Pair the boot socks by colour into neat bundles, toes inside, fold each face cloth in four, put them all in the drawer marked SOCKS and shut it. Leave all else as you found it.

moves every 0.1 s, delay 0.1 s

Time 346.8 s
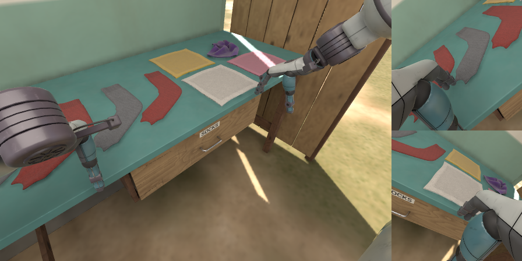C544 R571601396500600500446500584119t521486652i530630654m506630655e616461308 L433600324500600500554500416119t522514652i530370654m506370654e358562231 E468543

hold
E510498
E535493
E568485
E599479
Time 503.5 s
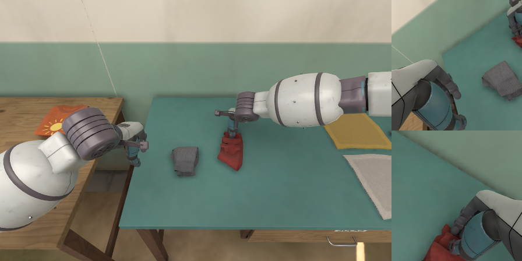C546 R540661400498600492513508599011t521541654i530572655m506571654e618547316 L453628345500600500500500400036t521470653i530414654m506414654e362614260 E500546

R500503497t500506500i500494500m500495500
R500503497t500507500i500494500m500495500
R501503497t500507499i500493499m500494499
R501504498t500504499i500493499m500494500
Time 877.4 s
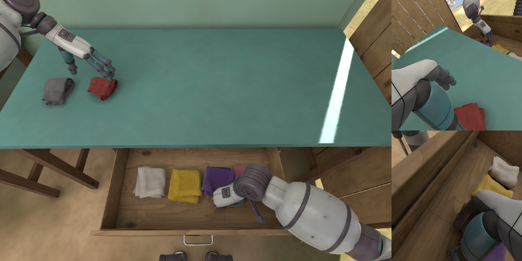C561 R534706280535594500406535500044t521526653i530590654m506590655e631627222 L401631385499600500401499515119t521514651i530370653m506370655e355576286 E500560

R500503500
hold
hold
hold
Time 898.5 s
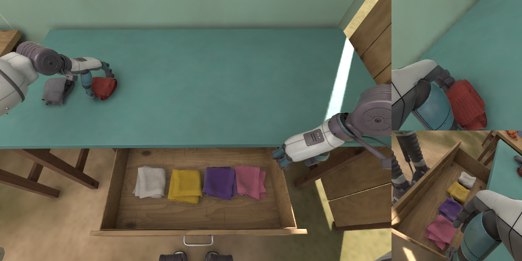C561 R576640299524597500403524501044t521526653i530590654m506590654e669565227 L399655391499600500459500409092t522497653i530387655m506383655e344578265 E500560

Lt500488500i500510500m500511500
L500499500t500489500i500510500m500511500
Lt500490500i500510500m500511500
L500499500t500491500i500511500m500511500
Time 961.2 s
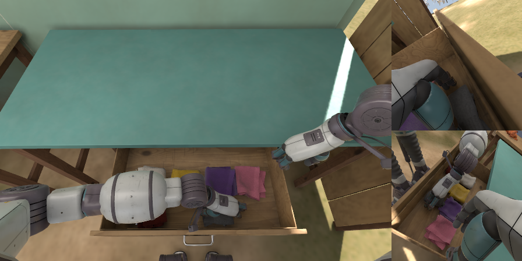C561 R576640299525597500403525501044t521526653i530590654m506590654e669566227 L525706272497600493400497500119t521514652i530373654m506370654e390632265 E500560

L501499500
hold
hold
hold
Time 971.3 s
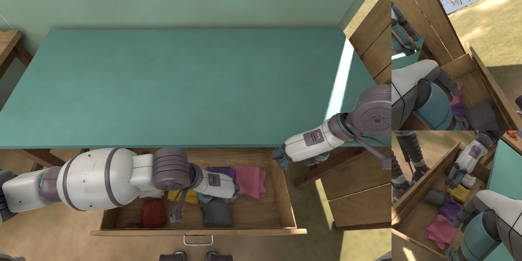C561 R576640300524597500403524501044t521526653i530590654m506590654e669566227 L514662280503600493401502487042t522472653i529409655m506412655e372617268 E500560

L482481511501494499500t500497500i500505500m500503500
L486487508501496499500t500499499i500503499
L491492505500498499500t499500500
L496496503t500499500i500502500
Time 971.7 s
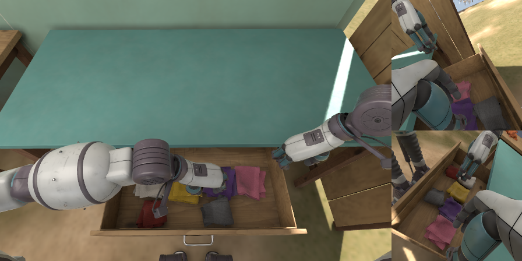C561 R576640300524597500403524501044t521526653i530590654m506590654e669566227 L507654284506600495402505479033t522469653i529416655m506415654e366612266 E500560

Lt500496500i500503500m500501500
L500501500t500499500i500499500
Li500499500
L500500500500499500500
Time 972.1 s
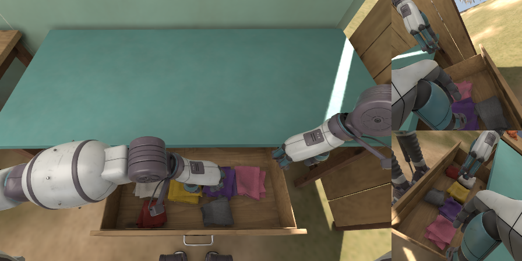C561 R576640299524597500403524501044t521526653i530590654m506590654e669566227 L506654285506600495402505479030t521467653i529418654m506416654e365611266 E500560

L500500500
L499500500
B499499500
L498500501 B499498500
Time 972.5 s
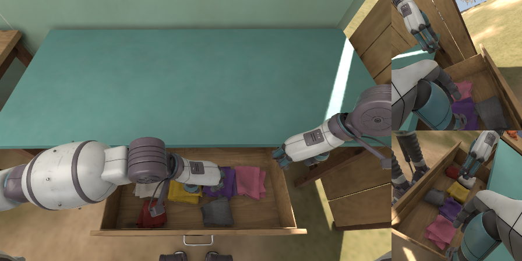C561 R576640300525597500403525501044t521526653i530590654m506590654e669566227 L506654285506600495403505478032t521468653i529416655m506416654e365611266 E500560

L498500501 B499497500
L497500502 B498497500
L496500503 B498496500
L495500503 B498496500
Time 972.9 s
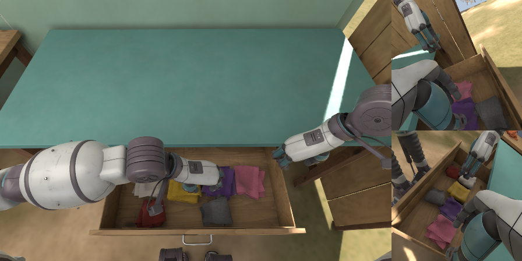C561 R576640299524597500403524501044t521526653i530590654m506590654e669566227 L505654285506600495403505478032t521468653i529416655m506416654e364610265 E500560

L495500502 B497495500
L494500503 B496494500
L493500503 B496493500
L493500504 B496492500
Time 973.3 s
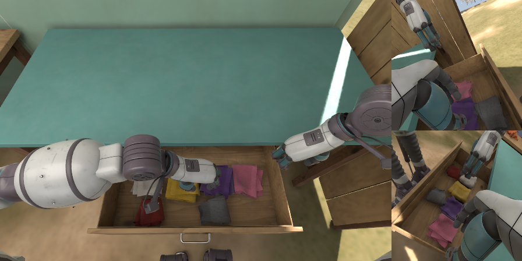C561 R576640299525597500403525501044t521526653i530590654m506590654e669566227 L502654287506600495403505478032t521468653i529416655m506416654e362608264 E500560

L492501505 B496492500
L491500505 B495491500
L490500505 B495490499
L490500505 B494490499
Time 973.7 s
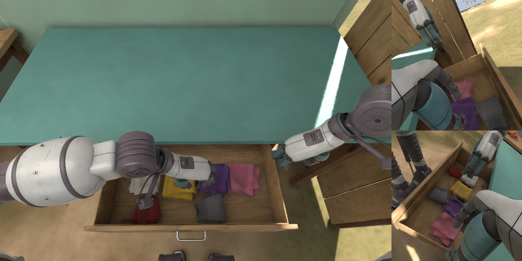C561 R576640299525597500403525501044t521526653i530590654m506590654e669566227 L499654289506600495403505478032t521468653i529416655m506416654e359604263 E500560

L490500506 B494490500
L489500507 B494489500
L488500507 B494488500
L487500507 B493487500
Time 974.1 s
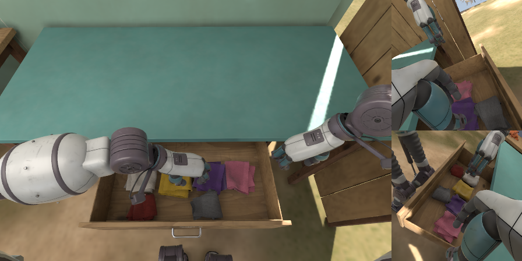C561 R576640300525597500403525501044t521526653i530590654m506590654e669566227 L494654291507600495403505478032t521468653i529416655m506416654e355600262 E500560

L487500507 B493487500
L487500507 B492487500
L486500507e491486499 B492487500
L485500508e490485499 B492486500
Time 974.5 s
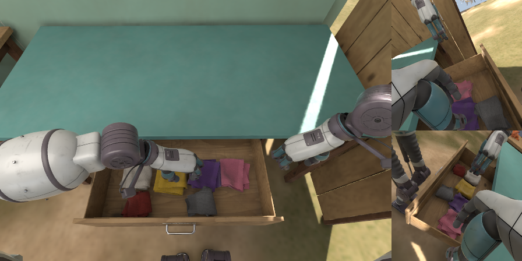C561 R576640299524597500403524501044t521526653i530590654m506590654e669566227 L488654294506600495403505478032t521468653i529416655m506416654e351595260 E500560

L486500508 B493486500
L486500509 B492485500
L485501509 B492485499
L485500508 B492485499
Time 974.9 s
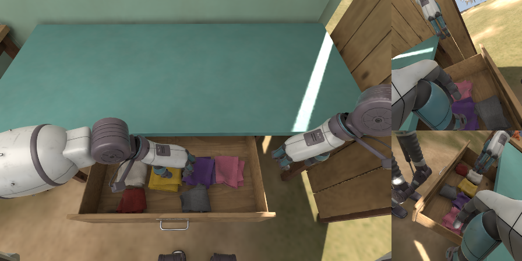C561 R576640299524597500403524501044t521526653i530590654m506590654e670565226 L482653298507600495403505478032t521468653i529416655m506416654e347589258 E500560

L484500508 B492485500
L484500509 B491484500
L484501509 B491484500
L485500508 B491485500
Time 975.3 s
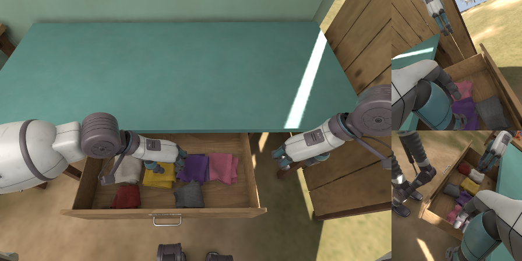C561 R576640299525597500403525501044t521526653i530590654m506590654e670565227 L476654301507600495403505478032t521468653i529416655m506416654e344584256 E500560

L485500508 B491485500
L484500509 B492484500
L484500509 B492484499
L484500509 B492485499
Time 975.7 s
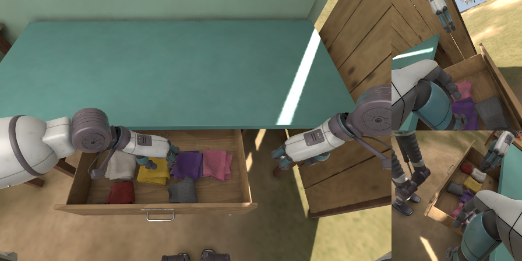C561 R576640299524597500403524501044t521526653i530590654m506590654e669565227 L470654305507600495403505478032t521468653i529416655m506416654e341581255 E500560

L485500509 B491485500
L485500508 B491485500
L485500508 B492485500
L485500508 B492485500
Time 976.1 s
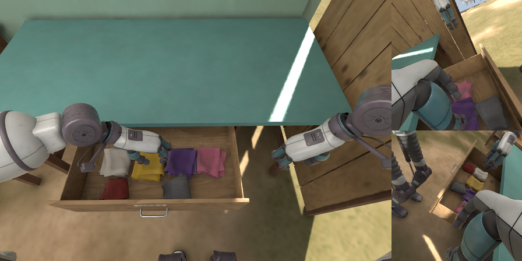C561 R576640299524597500403524501044t521526653i530590654m506590654e669565227 L463653308506600495403505478032t521468653i529416655m506416654e339576253 E500560

L486501508 B492486500
L486501508 B492486500
L486500507 B493487500
L486500507 B493487500
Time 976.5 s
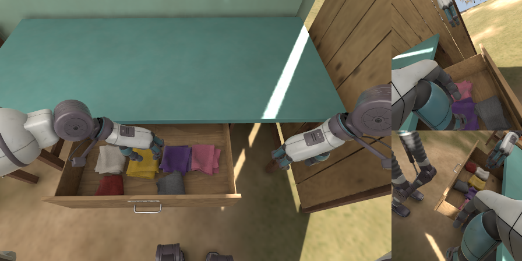C561 R576640299524597500403524501044t521526653i530590654m506590654e669565227 L456654312507600495403505478032t521468653i529416655m506416654e337573250 E500560

L487500507 B493487499
L488500507 B493487499
L489500507 B493488500
L489500506 B494489500
